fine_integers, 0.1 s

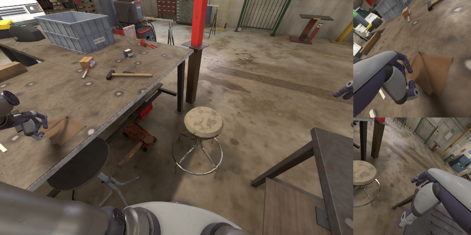R 353 -402 279, 0 0 -100, 93 -37 0, 106, tips 16 -12 136, 28 115 137, 5 116 138, -18 116 134. L 282 624 51, -4 -4 -100, -80 -59 6, 4, tips 17 -32 113, 25 -70 114, 6 -36 98, -11 -30 88. Camera 48 11 503, 67 10 -74, 15 -99 0
35313,-40220,27852,26008,17619,-11,10560,1639,-1214,13572,2838,11469,13733,550,11575,13786,-1762,11578,13388,28196,62396,5054,27575,-13904,-358,386,1725,-3248,11272,2476,-6950,11450,550,-3617,9842,-1087,-3047,8802

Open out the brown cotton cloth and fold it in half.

35306,-40223,27849,26007,17621,-13,10560,1639,-1214,13573,2838,11469,13733,550,11575,13786,-1762,11577,13388,26970,59411,4351,26648,-16180,-59,400,1731,-3231,11277,2448,-6958,11444,550,-3639,9815,-1089,-3052,8818
